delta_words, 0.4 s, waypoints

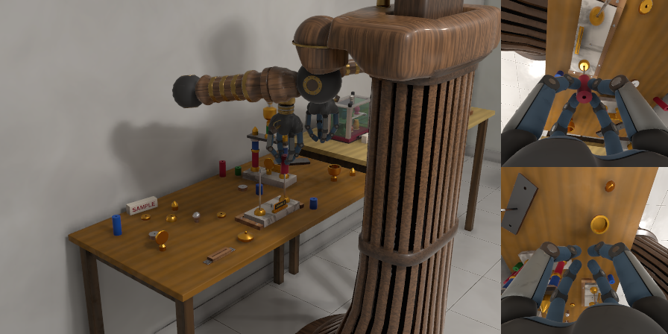R 293 796 2426, 0 100 0, 9 0 -100, 25, tips 0 -22 179, 22 0 179, 0 22 179, -22 0 179. L 125 787 2145, -1 100 1, -95 0 -32, 26, tips 0 22 179, 23 0 178, 0 -23 179, -22 0 179. Base. Camera 1713, 0 36 93, 100 1 0

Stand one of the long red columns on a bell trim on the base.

R right 0 ccw 1 open 1t500500500i500500500m500501500r500500500 L down 58 near 1 tipnear 1 close 15t500496498i497500499m499505498r504501498 B500500500
